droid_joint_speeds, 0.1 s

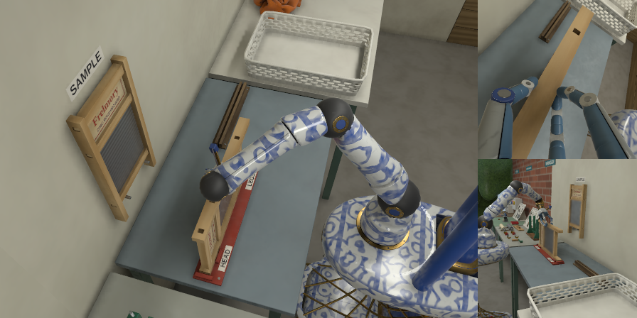R joints 8 37 47 88 -60 94 -132, 540 31 259, 7 -66 -75, -100 -4 -6, 24, tips 0 -43 151, 8 3 147, -7 3 147. Torso joints 574. Base. Camera 302 707 1291, 18 -57 -80, -96 -28 -1

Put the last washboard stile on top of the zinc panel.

[-0.01, 0.03, -0.02, 0.03, -0.02, -0.04, 0.04, 0.94, 0.000, 0.000, 0.000, 0.000, 0.000, 0.000, 0.000, 0.000, 0.000, 0.000, 0.000, 0.000, 0.00]
